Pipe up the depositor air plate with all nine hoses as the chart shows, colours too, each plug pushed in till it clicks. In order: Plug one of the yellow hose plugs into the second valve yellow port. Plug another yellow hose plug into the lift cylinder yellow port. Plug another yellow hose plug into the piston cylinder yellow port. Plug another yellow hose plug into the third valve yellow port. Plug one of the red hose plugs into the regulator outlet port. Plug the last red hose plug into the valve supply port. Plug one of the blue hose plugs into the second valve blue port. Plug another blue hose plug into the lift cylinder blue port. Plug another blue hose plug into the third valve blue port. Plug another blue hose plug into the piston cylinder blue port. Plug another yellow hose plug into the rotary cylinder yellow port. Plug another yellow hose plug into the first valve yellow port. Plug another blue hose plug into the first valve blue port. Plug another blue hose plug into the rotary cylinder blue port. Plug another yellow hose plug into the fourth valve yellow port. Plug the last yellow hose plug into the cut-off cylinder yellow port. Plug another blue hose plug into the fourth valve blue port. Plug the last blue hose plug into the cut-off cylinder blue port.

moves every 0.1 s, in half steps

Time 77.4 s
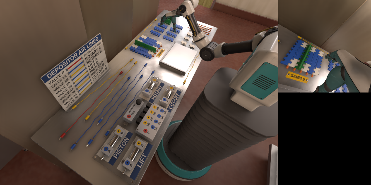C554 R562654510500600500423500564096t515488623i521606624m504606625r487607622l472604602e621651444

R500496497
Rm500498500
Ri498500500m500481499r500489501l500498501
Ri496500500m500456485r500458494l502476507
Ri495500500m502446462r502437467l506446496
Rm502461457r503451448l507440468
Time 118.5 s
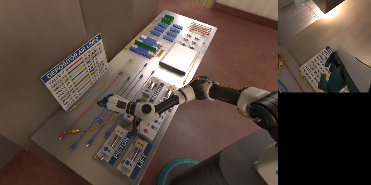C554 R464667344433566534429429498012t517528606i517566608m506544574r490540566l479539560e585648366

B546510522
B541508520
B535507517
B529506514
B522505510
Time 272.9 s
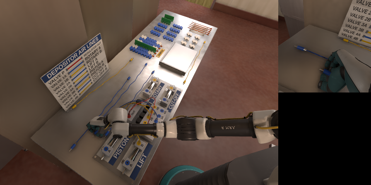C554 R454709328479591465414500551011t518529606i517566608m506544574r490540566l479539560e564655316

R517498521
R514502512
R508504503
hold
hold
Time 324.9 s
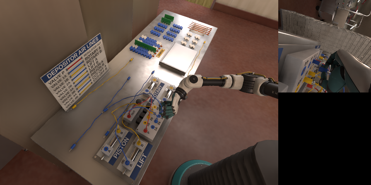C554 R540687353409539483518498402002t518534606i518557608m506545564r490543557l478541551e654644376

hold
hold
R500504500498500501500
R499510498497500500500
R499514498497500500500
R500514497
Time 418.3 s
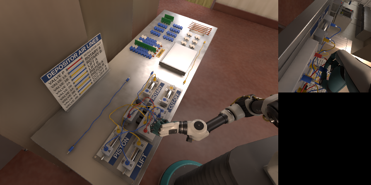C554 R531686338436532570426498433002t518534606i518558608m507545563r490543556l478542552e650659351

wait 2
R498498496
hold
R498500496502500499500
R498506496506500493500
R498512496508500488500
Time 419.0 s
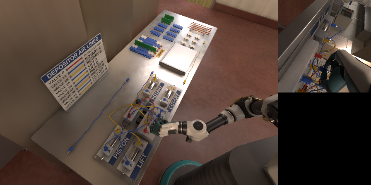C554 R530687338437532571425500433002t518534606i518558608m507545563r490543556l478542552e650660350

R498516494
R498516494
R498516496
R499512498
R499508498
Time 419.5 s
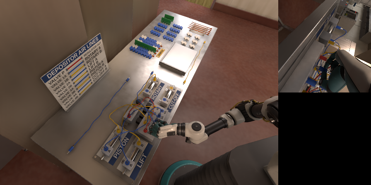C554 R530691338438533571426505433002t518534606i518558608m507545563r490543556l478542552e651663346

R499506498
R499506498i501495497
Rt501506498i501494497
Ri501493497l500500499
Rt502507497i502492496
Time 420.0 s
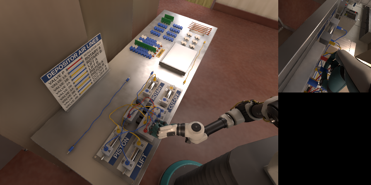C554 R530692337438533571426504433002t517535606i518558608m507545563r490543556l478542551e650663346

R499500498502500499500t503509496i502491495
Ri502490495
R500506500498500501500t503517491i503484490m500500501r500500501l501500501
R500514500494500500500t504523485i505478484
R504520505493500503500t504524485r499500500
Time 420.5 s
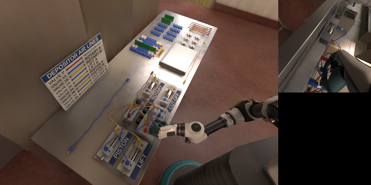C554 R530692338437533571426503433001t516535605i518557608m506545564r490543557l478542551e650662347

R508526508493500505500i505478483m500500499r500500499
R507528510495500504500l500500499
R500526511496500502500
R498524505
R499522498499502498500
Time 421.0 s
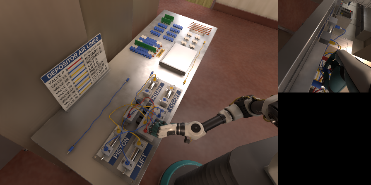C554 R530694338436533569426497432000t512537605i518558608m507545563r490543556l478541551e649660351

R507520495499502498500
R514520496
R516520502
R515520509
R508522510
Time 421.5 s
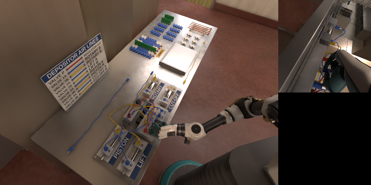C554 R531694338436534569426496433000t510538604i518558608m507545563r490543556l478541551e650660351

R503524507
R502528504
R505530502
R506518500505500496500
R504506498507500491500
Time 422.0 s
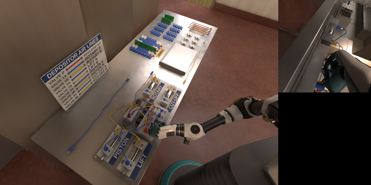C554 R530696338436534569426496433000t510538604i519558608m507545563r490543556l478541551e649661350

R501500497507500491500
hold
hold
hold
R501498497
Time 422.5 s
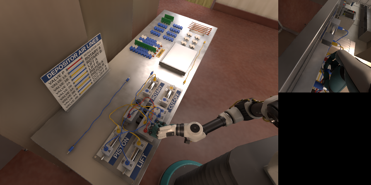C554 R530695338437534570426501433000t511537605i519558608m507545563r490543556l478541551e650662348

R498494496
hold
hold
Rt507518489i504480487
Rt506514492i503484490m500501498r499501498l500501499
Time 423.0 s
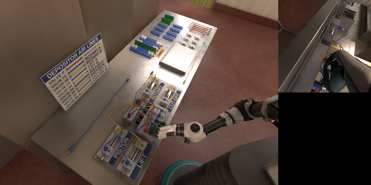C554 R530695338437534570426501433000t513537605i519558608m507545563r490543556l478541551e650662347

Rt505510495i502488493
Rm500500499r500501499
R498496496m500500501l501500501
R497494499503500503500
R498494501507500510500m500500501r500499501
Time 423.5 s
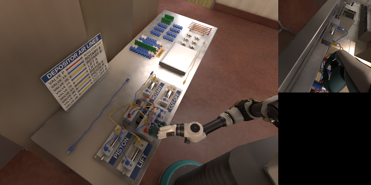C554 R530694338437534570426501433001t513536605i519558608m507546562r490544555l478542550e650662347

R498500501507500512500
hold
R498504496
R498504496
R498506496
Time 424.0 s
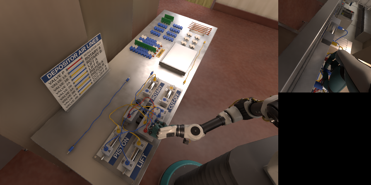C554 R530695338435528571426499433001t513536605i519558608m507545562r490543556l478542551e649662349

Rt504512494i502487493
Rt505515492i503485491
Rt505517491i502483489
Rt506519489i503481487
Rt507522486i504479484
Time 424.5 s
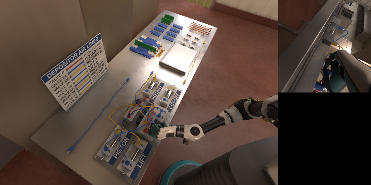C554 R530695338435528571426499433000t511537605i519557608m507545562r490543556l478542551e649662348

R502496499t508522485i505478483
R500492500
R497492499t508522486
R493494499t507519489i504481487
R493498499t506514492i503484490m500500499r500501499l500500499
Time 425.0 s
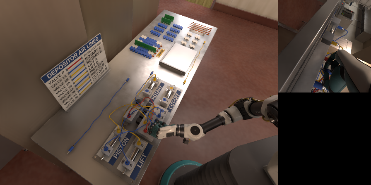C554 R529694338435528571426499433000t511537605i519557608m507545562r490543556l478542551e649662349

R495502498t506510495i503488493
R497506499i502489493
R499506498t505510495
R499504498
Rt505513493i499487492m500500501r500499501l500500501
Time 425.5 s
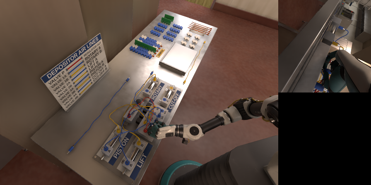C554 R529695338435528571426499433000t512537605i522557608m507545561r490544555l478542550e648662349

Rt505515492i499485491
Rt506517490i500483489
Rt507519488i501481487
R501500497t508522486i503478484l501500500
R503500497
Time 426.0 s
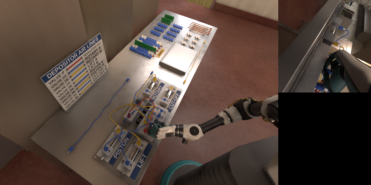C554 R529696338435528571426499433000t511537605i519557608m507545562r490543556l478542551e648662349

R505498496
R506498498i505478483
R507498497
R507500497
R507500497
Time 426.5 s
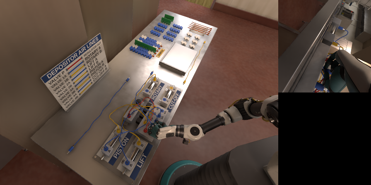C554 R530695338435528571426499433000t510537605i518557608m507545562r490543556l478542551e649662349

hold
R506502498
hold
hold
R501474497497500499500t509520487i505479484
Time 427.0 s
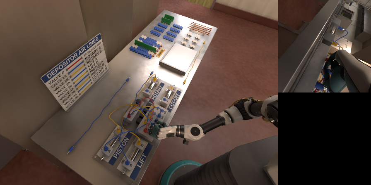C554 R530695338435528571426499433000t510537605i518557608m507545562r490543556l478542551e649662349

R495444498496502500500t508516490i504482488
R481412497486508502500t508513492i503485490
R468404496476516499500t506509495i502489493r499501499
R449408498464522498500i502489494
R432422498459526496500
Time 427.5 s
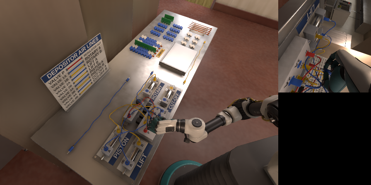C554 R526679338441539571421490440000t512536605i519557608m507545562r490544555l478542551e645663348

R413440500455530495500
R404458499450532495500
R399474502446534497500t504509496i499491495
R395484503445534497500
R396488505444536496500
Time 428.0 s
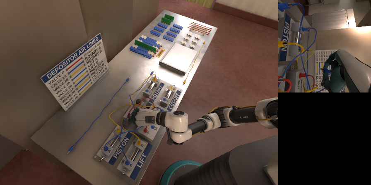C554 R504671339460569561408474470001t513536605i518557609m507545562r489544555l478542551e616671339

R396490507441538494500i502490494
R397490509439538495500
R397494509440538497500
R400504510442536496500
R407518511443536498500
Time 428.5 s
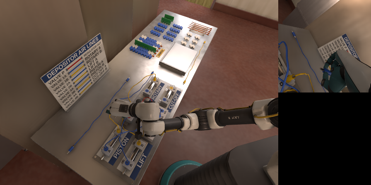C554 R480672340478593530404474512001t513535605i518557609m507545562r489544555l478542551e587665332

R420540510445536497500
R433560511447534498500
R449578508451532497500
R460586508454530498500t503509496
R470592506459526500500
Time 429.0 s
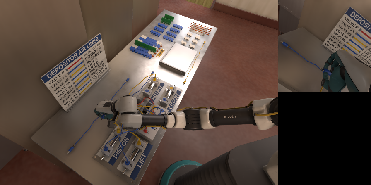C554 R465687341485599493412490545001t513535605i518557609m507545562r489544555l478542551e573658328

R476592506465522500500
R484590504476516499500
R493580503485510500500
R500562500
R504542500
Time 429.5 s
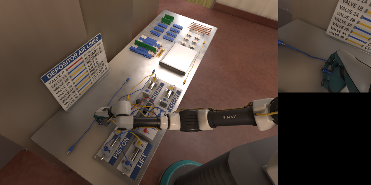C554 R460707341484596476417501556001t513535605i518557609m507545562r489544555l478542551e568655325

R504520498501502502500t503507496i502492495
Rt503504498i501495497
Rt503505498i501494496
Rt502507497i501492496
Rt502506498i501493496
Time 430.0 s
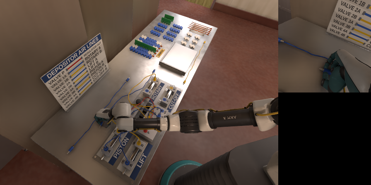C554 R460710341483596476418500557001t513535605i518558608m507545562r489544555l478542551e568655324

Rt502505498i501494497
Rt502502499i501497498
Rt500501500i500499500
Rt500498500i500502500
Rt499495501i499504500
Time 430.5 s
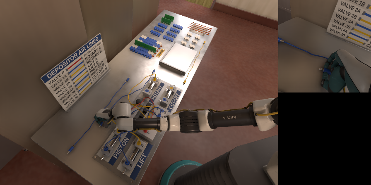C554 R460710341483596476418500557004t513534605i518560609m507545562r489544555l478542551e568655324

Rt500492501i499507499m500499503r500499502l500499501
Rt502493501i499507499m500498507r501497504l501497503
Rt504494501m500498507r501497505l500498504
Rt505496501i500501500m500499507r500498507l501499506
Rt504497501i500499500m500500505
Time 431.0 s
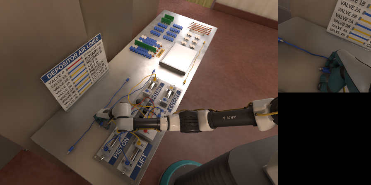C554 R461710341484596476418500557014t517526606i517567607m507543570r490540561l478540555e568655324

R502496499r500500504l501499504
R506484504t500502500m500501502l500500502
R511464511t499504500m500501502r500500502
R518452523l500500501
R527458532t499502500
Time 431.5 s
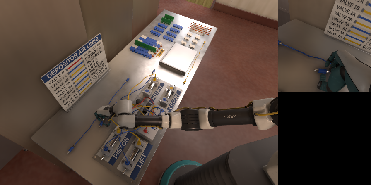C554 R462704344483596476418500557012t518528607i517566607m507544574r490540566l479539560e570656327

R526474530
R516488517
hold
hold
hold
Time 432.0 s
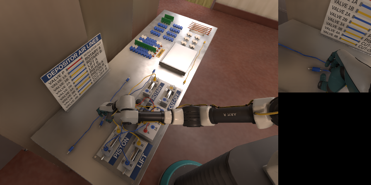C554 R465703348483596476418500557012t518528607i517566607m507544574r490540566l479539560e573657332

R504496498
hold
R498498496496492502500
R486506488491476504500
R480514483485460506500
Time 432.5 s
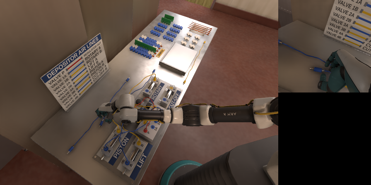C554 R463704346485595471413501549012t518528607i517566607m507544574r490540566l479539560e573656332

R480522484484454509500
R487526490486462508500
R498528494492478506500
R503522497
R506510498
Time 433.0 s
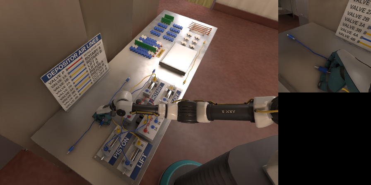C554 R461710344488591461404500529012t518528606i517566607m507544574r490540566l479539560e566649333

hold
R506502498500500500500
hold
hold
Rt499503500i500495500
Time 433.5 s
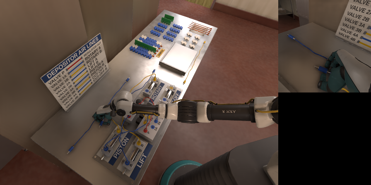C554 R461710344488591461404500529011t518529606i517566607m507544574r490540566l479539560e566649333

hold
Rt499503500
Rt500503500i501496500
Ri501496501
Rt499503501i500496501
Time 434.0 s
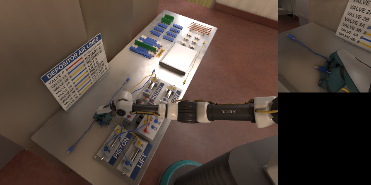C554 R461710344488591461404500529004t518533606i519559608m507544574r490540566l479539560e566649333

Rt499500500i500499500
Rt500504498i501495497m500500498r500500498l500500498
Rt501508496i502492495m500500497r500500497l501500497
R506502498t501509496i502491495m500500497r500500497
R506500498m500500497r500500497l501501497
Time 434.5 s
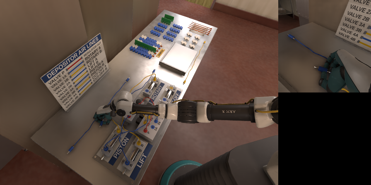C554 R461710344488591461404500529002t518534605i520558607m507544572r490540564l479539557e566649333

R506492498m500500497r500500497
R504480498t500508497m500500497r500500497l500500498
R504454498503498501500t500507498i500493497m500500497r500500497l500500498
R506428498505496502500t500504499i499495499m500500497l500500498
R515400494517490504500t500503499i499496499m500500497r500501497l500501498
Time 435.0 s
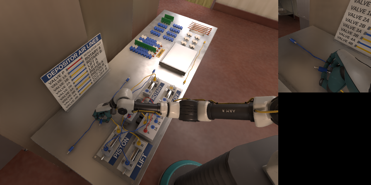C554 R461704344488592462404499528002t517534606i519558608m507544567r490540559l479540553e569651336

R525382492531486506500t500504498i500495498m500500497l500501498
R535366490546478511500t501506497i502493496
R542364487553474512500t501507497m500501498r500501499l500501499
R555370486560470514500i501492496
R569386484563470515500t501508496i501491496r499501499
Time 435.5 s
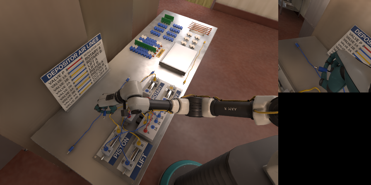C554 R470672343482598499402482505002t517534606i518557608m507545563r490541557l478542551e578654343

R591416483565468514500t501509496r499501499
R608446483565468514500i502491495r500502499
R620476482565468514500
R625492482565470514500
R627502483565470514500
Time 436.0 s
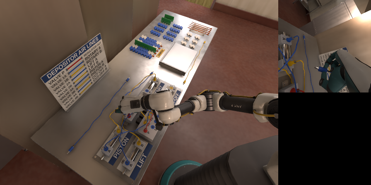C554 R495663341466584541407477470002t517534606i519557608m507545563r490543556l478542551e599658356

R629506482566468513500
R636512482566468513500
R636520482564470512500
R624546485557472513500
R601570488550476511500
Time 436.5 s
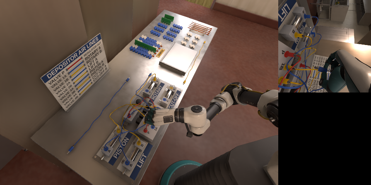C554 R523666339446555564419488443002t517534606i519557608m507545563r490543556l478542551e632653365

R563592491540482507500
R532596493530486505500
R507586495
R498566496
R497536497501498497500
